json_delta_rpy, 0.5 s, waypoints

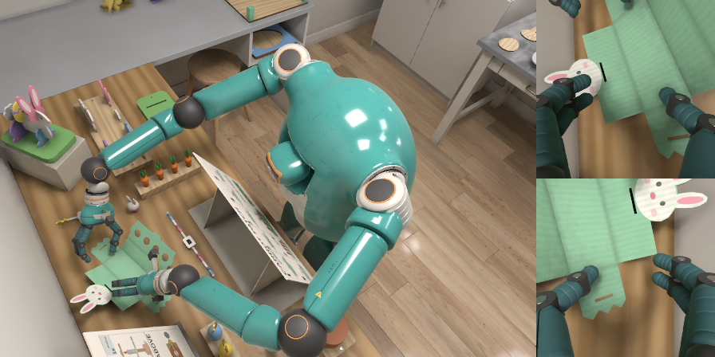R 671 -50 845, 25 57 -78, 85 25 46, 60, tips 0 -39 145, 12 38 146, -12 38 146. L 604 83 851, 52 -44 -73, -83 -6 -56, 75, tips 0 47 146, 12 -45 147, -12 -45 147. Base. Camera 496 543 1899, -28 -51 -81, -92 38 7

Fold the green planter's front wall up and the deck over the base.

{"right": {"position": {"x": 7.4, "y": 17.8, "z": -12.8}, "rotation": {"roll": -1.5, "pitch": -1.7, "yaw": -0.8}, "thumb": {"thumb_x": 0.0, "thumb_y": -0.3, "thumb_z": 0.0}, "index": {"index_x": 0.0, "index_y": 0.3, "index_z": 0.0}, "middle": {"middle_x": 0.0, "middle_y": 0.2, "middle_z": 0.0}}, "left": {"position": {"x": -1.2, "y": -0.9, "z": -13.7}, "rotation": {"roll": 0.3, "pitch": 0.0, "yaw": 0.6}, "thumb": {"thumb_x": 0.0, "thumb_y": -0.3, "thumb_z": 0.0}, "index": {"index_x": 0.0, "index_y": -0.3, "index_z": 0.0}, "middle": {"middle_x": 0.0, "middle_y": -0.3, "middle_z": 0.0}}, "base": {"forward": -0.1, "left": -0.2, "turn_left": 0.0}}
